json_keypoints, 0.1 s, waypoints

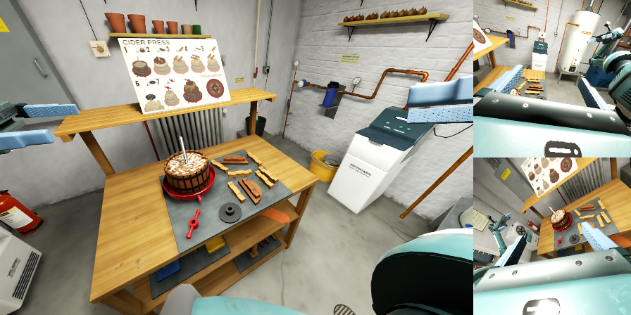R 237 -301 524, 82 46 -33, 32 -86 -39, 110. L 459 208 476, 12 -99 -7, -99 -12 -3, 110. Base. Head -16 36. Camera 114 -24 589, 78 -23 -59, -28 -96 0
{"right": {"points": [137.6, -356.3, 563.0, 215.4, -245.1, 549.2, 257.6, -357.0, 498.0]}, "left": {"points": [444.7, 327.2, 484.3, 394.3, 200.8, 474.1, 523.4, 215.9, 478.0]}, "base": [0.0, 0.0, 0.000], "head": [-0.286, 0.627]}

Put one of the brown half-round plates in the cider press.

{"right": {"points": [137.2, -357.2, 562.9, 215.0, -246.0, 549.2, 257.2, -357.7, 497.9]}, "left": {"points": [444.4, 326.4, 484.8, 393.9, 200.0, 474.5, 523.0, 215.0, 478.4]}, "base": [4.2, -9.6, 0.002]}
